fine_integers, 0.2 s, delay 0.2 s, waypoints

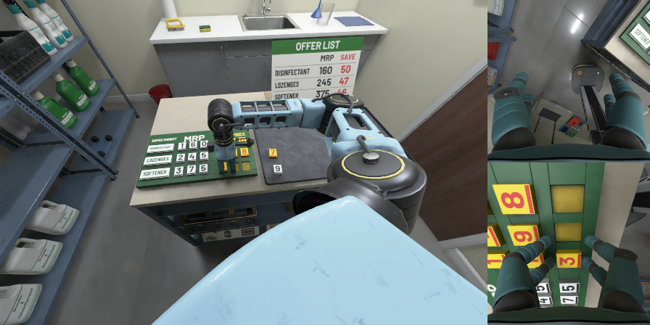R 406 -219 37, 0 0 -100, -84 55 0, 45, tips 19 -31 131, 19 30 131, -19 28 131, -19 -28 131. L 472 273 277, 0 0 -100, 0 -100 0, 112, tips 19 66 131, 19 -66 131, -19 -66 131, -19 66 131. Base. Head -40 54. Camera 109 -47 528, 44 -37 -81, -64 -77 0
40584,-21869,3708,-14955,27619,-1,4493,1857,-3072,13103,1857,3040,13083,-1857,2829,13068,-1857,-2828,13073,47248,27277,27670,31409,6,-35,11170,1856,6611,13104,1857,-6608,13104,-1857,-6608,13104,-1857,6614,13101,0,0,0,-6979,9481

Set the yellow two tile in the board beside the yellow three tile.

40593,-21801,4495,-15091,27556,-41,4552,1857,-3089,13106,1857,3098,13087,-1857,3074,13069,-1857,-3077,13073,47264,27286,27661,31409,6,-19,11170,1856,6611,13104,1857,-6608,13104,-1857,-6608,13104,-1857,6614,13101,-8,-16,-1,-6972,9481
